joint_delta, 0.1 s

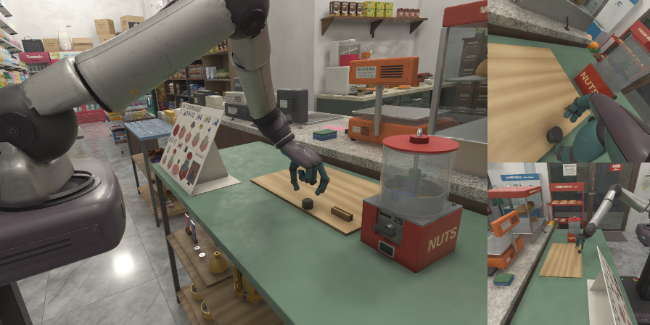R joints 16 65 47 87 87 -71 -53, 621 41 68, 0 0 -100, 51 -86 0, 45, tips 15 17 124, 24 77 125, 6 78 125, -10 41 66, -22 39 60. Torso joints 720. Base. Camera 128 -511 391, 45 84 -31, 87 -50 -7

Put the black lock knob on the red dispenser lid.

R499504498499497502503499t500499500i500500500m500499500r500500500l500500500 B500500500
